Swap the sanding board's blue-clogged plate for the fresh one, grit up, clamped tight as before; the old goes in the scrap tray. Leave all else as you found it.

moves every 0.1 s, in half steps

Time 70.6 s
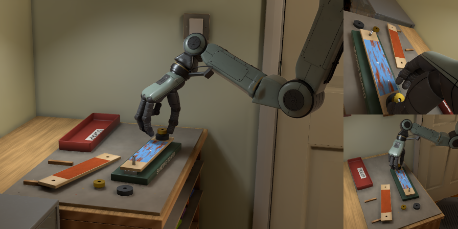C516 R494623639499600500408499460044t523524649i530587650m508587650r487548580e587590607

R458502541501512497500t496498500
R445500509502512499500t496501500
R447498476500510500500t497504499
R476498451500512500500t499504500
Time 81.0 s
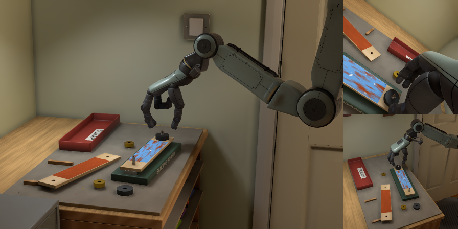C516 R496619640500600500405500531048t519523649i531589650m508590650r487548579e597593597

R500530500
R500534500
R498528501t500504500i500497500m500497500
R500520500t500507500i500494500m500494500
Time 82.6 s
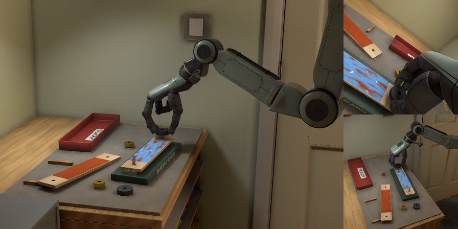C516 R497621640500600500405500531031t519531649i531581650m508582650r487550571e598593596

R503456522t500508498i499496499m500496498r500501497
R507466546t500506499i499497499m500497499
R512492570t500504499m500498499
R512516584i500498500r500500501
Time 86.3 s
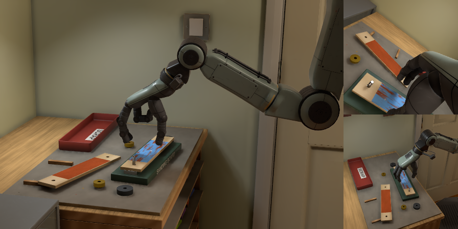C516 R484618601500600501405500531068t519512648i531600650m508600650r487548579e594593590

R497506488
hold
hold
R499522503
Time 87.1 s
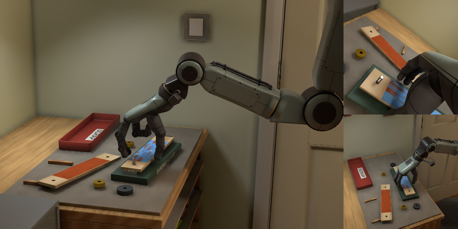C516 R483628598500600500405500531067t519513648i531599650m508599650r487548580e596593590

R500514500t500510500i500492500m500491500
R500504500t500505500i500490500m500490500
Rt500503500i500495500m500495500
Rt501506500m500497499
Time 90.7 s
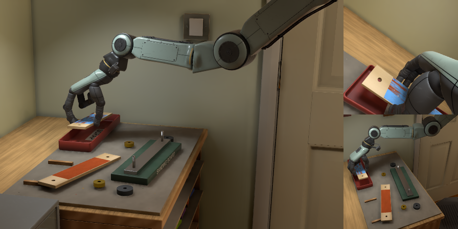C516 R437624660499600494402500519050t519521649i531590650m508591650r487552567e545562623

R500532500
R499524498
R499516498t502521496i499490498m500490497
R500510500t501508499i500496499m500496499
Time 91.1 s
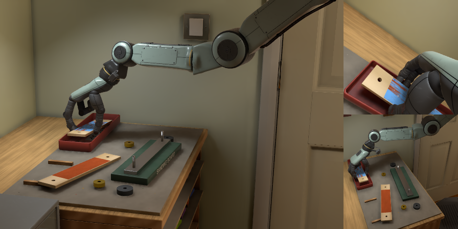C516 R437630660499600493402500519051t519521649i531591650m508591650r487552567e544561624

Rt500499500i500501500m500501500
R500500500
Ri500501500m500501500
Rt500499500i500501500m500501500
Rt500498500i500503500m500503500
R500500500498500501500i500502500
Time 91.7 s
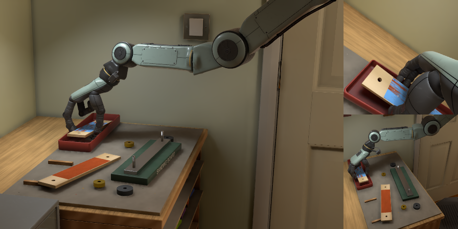C516 R437630660499600493402500519056t519519649i531594650m508593650r487552567e544561624

R500496500t500494500i500505500m500507500r500499503
R502492499t500492500i500505500m500509500r500499506
R502480499t500492500m500508500r500499506
R500468500502500499500t500493500i500501500m499506500r500499506
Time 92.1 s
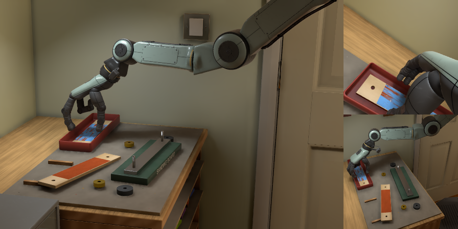C516 R437627660498600493402500519070t519512649i531599650m508602650r487551574e545562624

R500462500508500497500t500499500m500500499r500498505
R501464497515500497500t500502500m500497500r500498505
R499478496
Rt500502500
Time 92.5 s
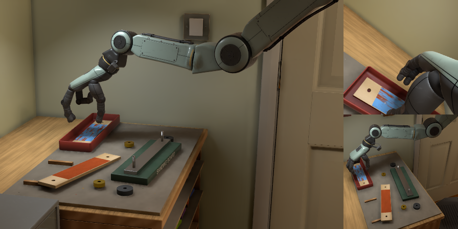C516 R437621659499600500402499519068t519512649i531599650m508600650r487549579e545564621

Rm500499500
hold
hold
R503498483500504500500
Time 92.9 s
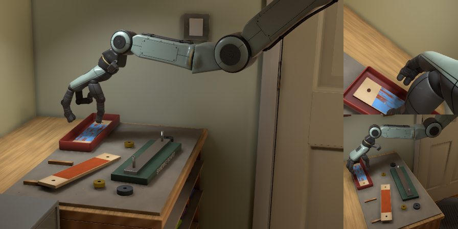C516 R437621659500600500402500520067t519513649i531599650m508599650r487549579e545564621

R506498462500508500500
R506502442500510500500
R506500428500510500500
R509502414499510498500
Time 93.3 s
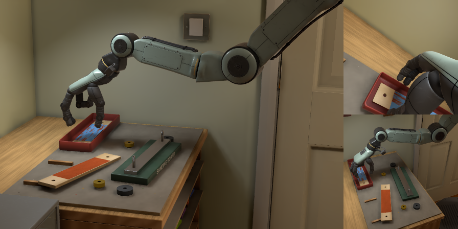C516 R438621645499600499404499527067t519513649i531599650m508599650r487549579e549570614

R510502406497510499500
R511502400498510501500
R511500400500510500500
R510500401499510498500
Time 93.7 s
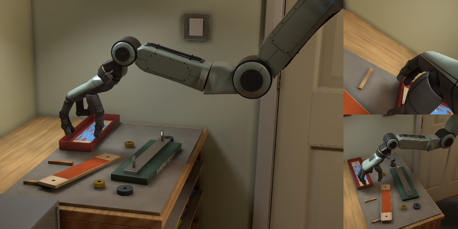C516 R441621623499600499406499535067t519513649i531599650m508599650r487549579e554576602

R508500402497510499500
R511504403497510499500
R510506406498510501500
R510512416500510500500
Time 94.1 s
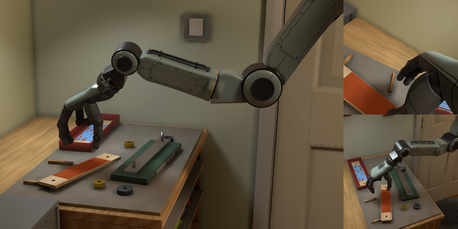C516 R443622602498600498409499542067t519513649i531599650m508599650r487549579e558579593

R506516431499508498500
R504522453497508499500
R503524476497510499500
R502516492
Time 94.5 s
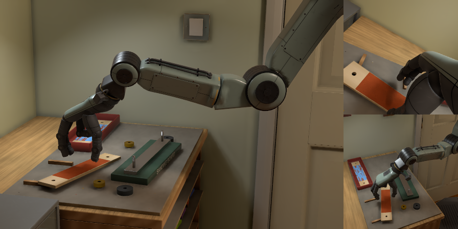C516 R444626593498600497412500548067t519513649i531599650m508599650r487549579e559580588

hold
R500500500
hold
R500502500
R500518500
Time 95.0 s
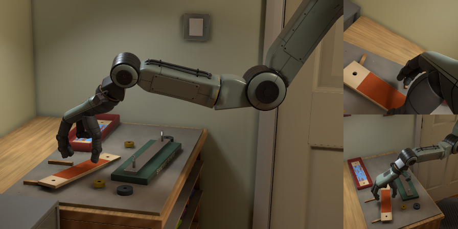C516 R444627593498600497413500548067t519513649i531599650m508599650r487549579e559580588

R502534499498502501500
R502540499
R500536500t500501500i500499500m500498500
R500522500t500505500i500495500m500495500
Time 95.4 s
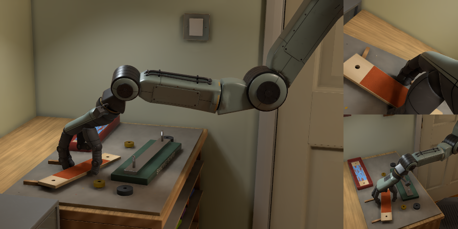C516 R444636593498600496413500549066t519514649i531598650m508598650r487549579e559580588

R500510500t500508500i500492500m500492500
R500504500t500510500i500494500m500495500
Rt500504500i500495500m500495500
Rt500498500i500499500m500495500
Rt501512498i499493499m500493498r500500499
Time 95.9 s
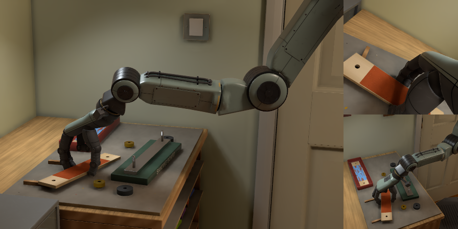C516 R443636593497600496413500549054t519519649i531592650m508592650r487549579e559580588

Rt503529494i499486498m500488497r500500497
Rt504543487i498480495m499482494r500500496
Rt504541488
R500496500t504541488i498478495m499480494r500500497
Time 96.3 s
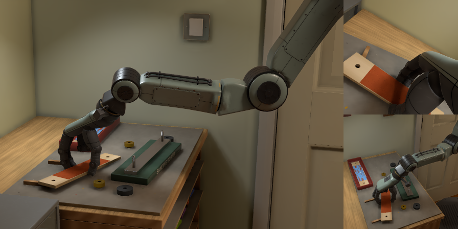C516 R444636593498600496413500549050t519522648i531591650m508591649r487549576e560580588

R500488500t504539488r500500497
R500486500t503536490i498480496m500482495r500500497
R501486502t503532492i498483497m499484496r500501497
R505470504500496500500t502529493i499484497m499486496r500501497
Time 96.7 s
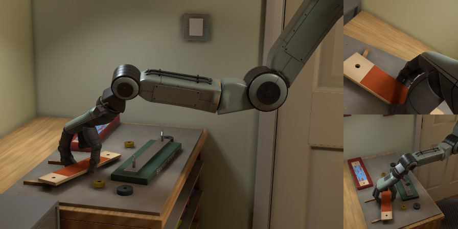C516 R444634593498600496413500549050t519522649i531590650m508591649r487549572e560581588

R512450506502492499500t502526495i499486498m499487497r500501497
R533440516502492499500t501524495i499487498m500488497r500501497
R555440530502492499500t501523496m500489498
R573452539502492499500t501522496i499488498m500490498r500502498
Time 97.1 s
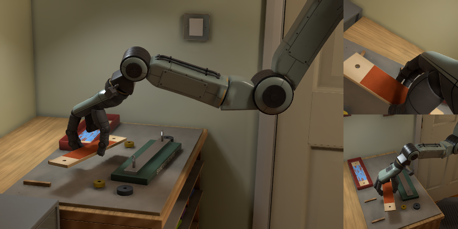C516 R451622597498600497410500544051t519521649i531590650m508591650r487550568e565584589

R582466545502490499500t502524495m500489497
R586478548503490498500t502525495
R586486548502492496500
R577494542501492497500t503527494i498486497m499487496
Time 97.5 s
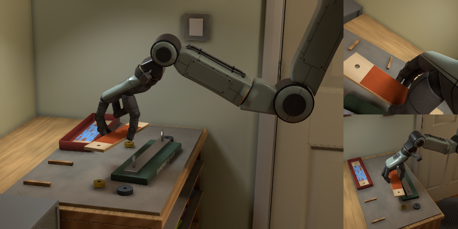C516 R469616607499600499407499538050t519521649i531590650m509591650r487552567e580589593

R565498535502492499500t503528494
R548500528503492498500
R532500519502492496500t503529493i499485497
R517500510m500487496
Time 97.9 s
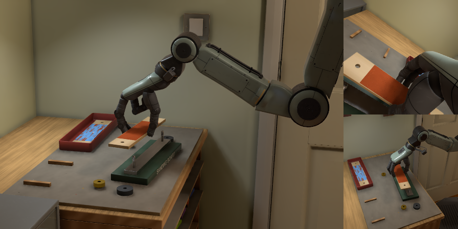C516 R480616613499600500405499532050t519521649i530590650m508590650r487552567e589592594

Rt502530493
hold
R502500499t502529493
hold
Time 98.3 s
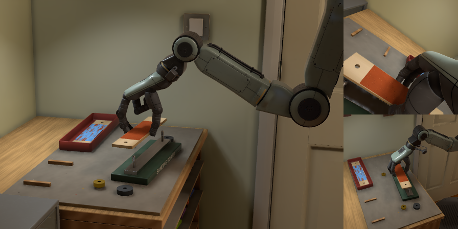C516 R481616613500600500405500531050t519521649i531590650m509590650r487552567e589592594

R513508494502500499500
R525516490
R526520489503500501500
R520518491t503528494i499486498
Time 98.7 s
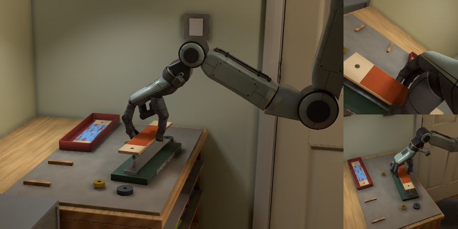C516 R486619611500600502405500531050t519521649i531590650m509590650r487552567e594593592

R509514496500500500500
R503512501
R500514500
R500514500t502527494m499488497
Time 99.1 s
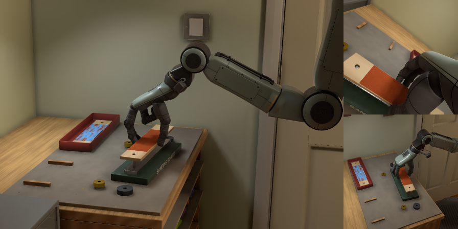C516 R487623611501600501405500531050t520521649i531590650m509590650r487552567e597593592

R500518500t502526494i498487497
R500522500t502526495
R500526500t502525495
R500524500t502527494i499486498
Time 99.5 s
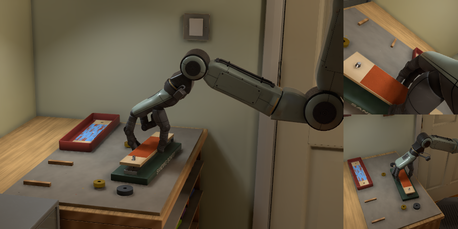C516 R487627611500600501405500531050t519521649i531590650m508590650r487552567e598593592

R503520501t502529494m499487497
R500512500i499485497m499487496
R500504500
R500500500t502527494i499486497
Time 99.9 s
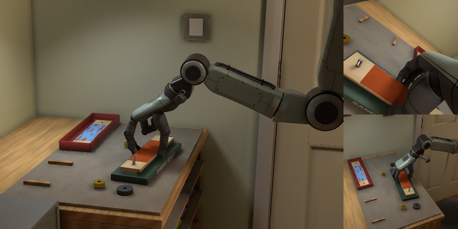C516 R487630611500600501405500531050t519521649i531590650m508590650r487552567e599594592

Rm500487497
hold
Rt502523495i499489498m500490497
R500502500t501509499i499496500m500496499
Rt500499500i500501500m499500500
Rm499501500
Ri500501500
Rt500499500m500501500
Rt500498500i500502500m500502500
Rt500494500i500506500m501507500r500499503
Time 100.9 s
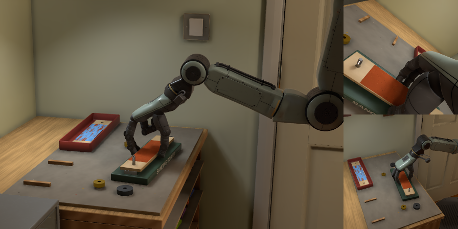C516 R487630611500600501405500531056t519518649i531592650m507593650r487552567e599594592

Ri500506500r500498506
Rt500497500m500503500r500499506
R500498500r500499507
R500486500r500499506e500486500
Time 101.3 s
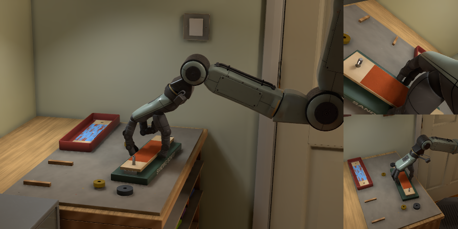C516 R487630611500600501405500531066t519513649i531598650m508598650r487550574e599594592

R500468500r500498505e500468500
R500454500t500501500r500499503e500458500
R500450500e498458501
R500452500e498460501
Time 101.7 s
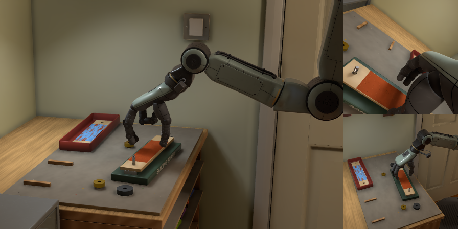C516 R487622611500600501405500531066t519514649i531598650m508598650r487548579e599586592

R500462500e500460500
R500476500e504462499
hold
hold
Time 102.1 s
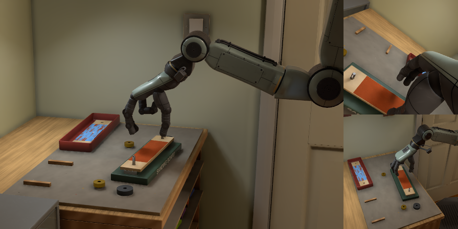C516 R487615611500600501405500531065t519514649i531598650m508598650r487549579e599578592

hold
hold
hold
R496498483500484500500t500503500i500497500m500497500
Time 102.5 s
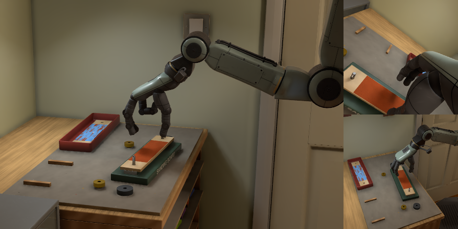C516 R487615611500600501405500530065t519514649i531598650m508598650r487549579e599579592

R491498462500468500500t500505500i500495500m500495500
R486500444500464500500i500495500m501495500
R483502429498464501500t500504500i500495500m501495500
R481502419497464499500t500504500i500496500m500496500
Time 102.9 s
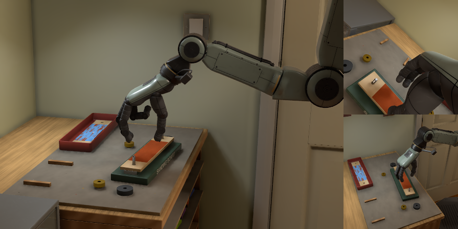C516 R483616597500600501400500503053t519519649i531592650m508591650r487549579e597578591

R479502410499464498500t500499500i500499500m500499500
R478506408498464501500t501508499i499495499m500496499r500500499
R478512408498464501500t500501500i500499500m500499500r500500501
R478518411497464499500t500503500i500498500m500498500r500500501
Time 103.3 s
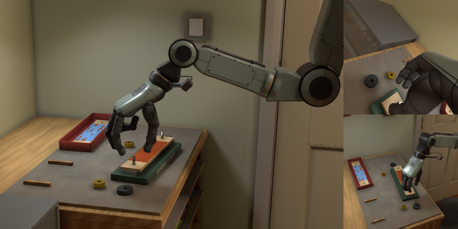C516 R478618577500600502403500475047t520523649i531589650m508589650r487549580e592578590

R478524415497464499500t500499500i500501500m500501500
R484534431498464501500m500501500
R489540449498464501500i500501500
R492536471498464501500
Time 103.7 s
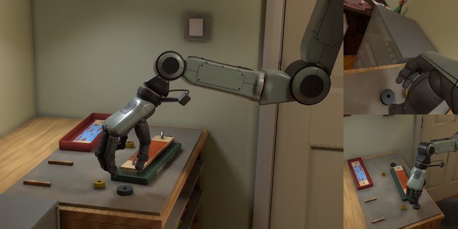C516 R475625563500600501414501449048t520523648i530589650m508589650r487549580e585576588

R497530488497468499500
R497516499497480499500
hold
R501500502498500501500
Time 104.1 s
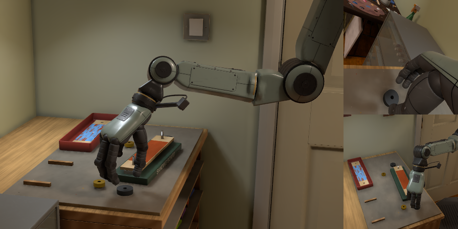C516 R475628562500600500421500439048t520523648i531590650m508589650r487549580e581575588

hold
hold
R500516500
R501530502
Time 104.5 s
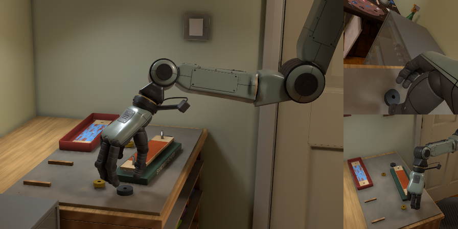C516 R475631562500600500421500439048t520523648i531590650m508589650r487549580e582575588

R503534501
R500528500t500501500i500499500m500499500
R502520499t500505500i500495500m500495500
R500510500
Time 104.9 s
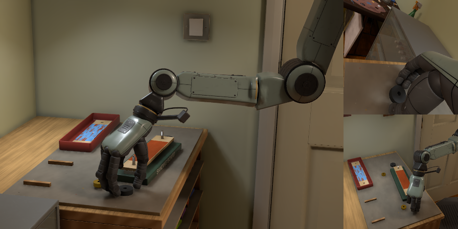C516 R475636562500600500421500439045t520524648i531588650m508588650r487549580e582575588

Ri500495500m500495500
Rt500504500i500495500m500496500
R500502500
Rt500504500i500498500
Ri500498500m500498500r500500499
Rt500511498i500495499m500495499r500500497
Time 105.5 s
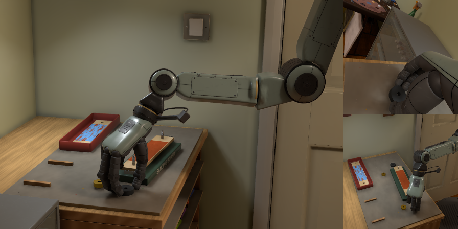C516 R475636563500600500421500439035t520528649i531581650m508582650r487549580e582575588

R500502500500498500500t501518496i499492498m499492497r500500496
R500496500500490500500r500500496
R500488500500482500500t501515497i499493498m500493498r500500497
R498470501500480500500t501508498i500495499m500496499r500500497
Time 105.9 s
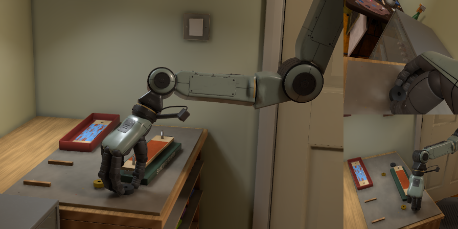C516 R475635562500600500426500433031t520530648i530580650m508580649r487549575e580575589

R500452507500480500500r500500497
R503438522500478500500t500507498i499496499m500497499r500500497
R506434537500478500500t500507499r500501497
R507442556500480500500t501508499m500496499r500501497
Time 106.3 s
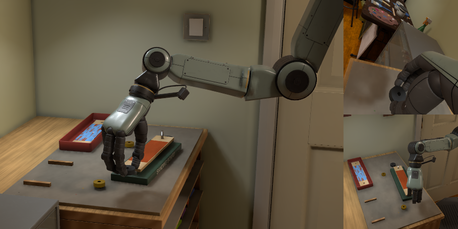C516 R476623567499600500437500422032t519529648i530580650m508580649r487549571e577574591

R509458569499480498500t501511498i500495499m500495499r500501497
R510476568501478497500
R510488561501478497500t501510498r500501498
R507496546501480497500t501508498i499496499m500496498r500502499
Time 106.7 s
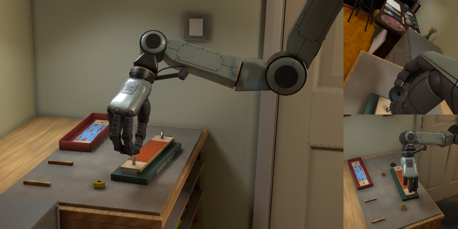C516 R478616581499600500451500413032t520529648i531580650m508580650r487550568e573572596

R504498531500480500500t501507499m500497499
R501500516500488500500t501506499i499497499
R501500504t500507499
R500500500502500499500t501508499
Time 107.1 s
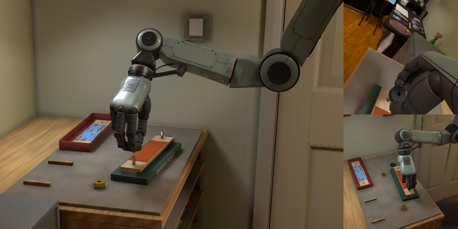C516 R479616585499600500459499409032t520529648i531580650m508580650r487552568e570570598

Rt501509499i500496500m500496499
R500500500i500496499
R500510500t500508499
R500520500t500506499i499497499m500497499
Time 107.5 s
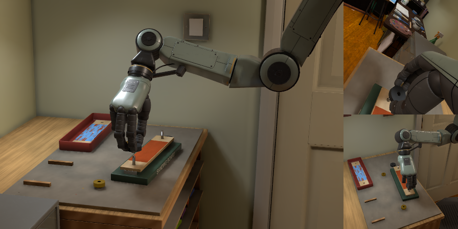C516 R479616585500600500459500409032t520529649i531580650m508580650r487552568e570570598

R500524500t500504499i499498500m500498499r500499502
R500522500t500503499r500498503
R500524500i500498500m500499500r500498504
R500524500t500503500r500499504
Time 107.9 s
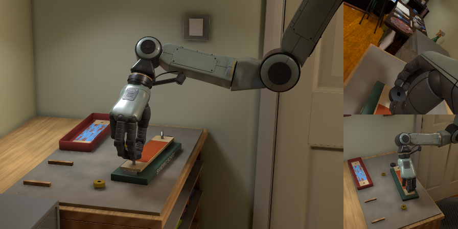C516 R479622585500600500459500409033t520528649i531580650m508581650r487550571e570571598

R502524499t500504499
R500518500m500498499
R500512500t500501500i500499500m500499500r500500499
Rt500499500i500501500m500501500r500500498
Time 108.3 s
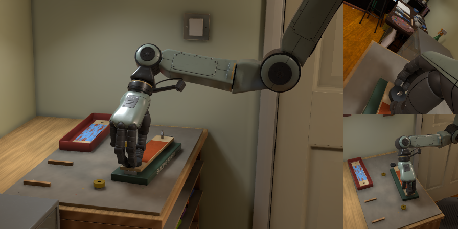C516 R479626585500600500459500409033t520528648i531580650m508581650r487550573e571571598

hold
Rt500499500i500502500m500502500
Rt500499500
Rt500496500i500503500m500503500
Rt500492500i500508500m500507500r500499503
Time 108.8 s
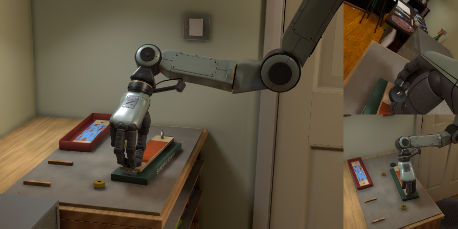C516 R479627585500600500459500409038t519526649i531583650m508583650r487550571e571571598

Rt500494500r500499505
R500492500t500498500r500499506
R500480500t500502500r500500505
R500468500
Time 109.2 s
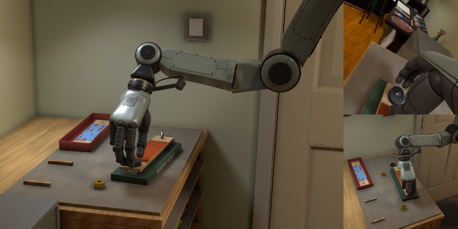C516 R479625585499600500459500409050t519521649i531590650m508589650r487548578e571571598

R499460498
R489460491r500500501
R474466479t500502500i500497500m500498500
R453482467
